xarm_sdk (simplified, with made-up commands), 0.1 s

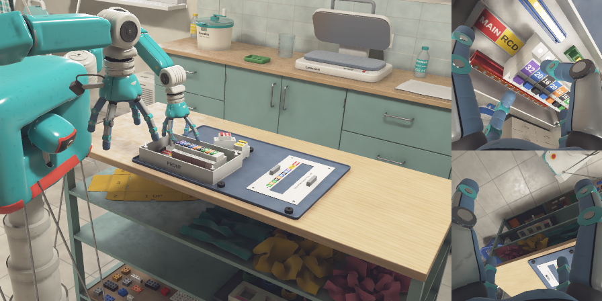R 391 -150 367, 0 0 -100, 0 100 0, 126, tips 0 -73 123, 72 0 123, 0 72 123, -72 0 123. L 293 483 98, 14 -4 -99, 32 95 1, 46, tips 0 30 121, 76 0 121, 0 -30 122, -78 0 120. Base. Camera 832 -1024 756, -22 89 -40, 97 26 4
right.set_servo_cartesian([391.2, -149.8, 367.4, 180.0, 0.0, -180.0])
right.set_gripper_position(850)
right.move_thumb(0.0, -72.6, 123.2)
right.move_index(72.4, 0.0, 123.3)
right.move_middle(0.0, 72.4, 123.3)
right.move_ring(-72.4, 0.0, 123.3)
left.set_servo_cartesian([292.6, 482.9, 97.6, 179.6, 8.2, 161.1])
left.set_gripper_position(313)
left.move_thumb(0.0, 29.9, 121.5)
left.move_index(75.7, 0.0, 121.1)
left.move_middle(0.0, -29.9, 122.5)
left.move_ring(-77.6, 0.0, 120.2)
base.move(0.0, 0.0, 0.0)

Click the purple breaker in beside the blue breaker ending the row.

right.set_servo_cartesian([391.4, -149.7, 367.0, 180.0, 0.0, -180.0])
left.set_servo_cartesian([293.2, 483.0, 108.4, 179.7, 8.1, 161.2])
left.set_gripper_position(347)
left.move_thumb(0.0, 32.9, 122.5)
left.move_index(88.7, 0.0, 114.1)
left.move_middle(0.0, -32.3, 122.4)
left.move_ring(-89.6, 0.0, 113.2)
base.move(-0.1, 0.0, 0.0)
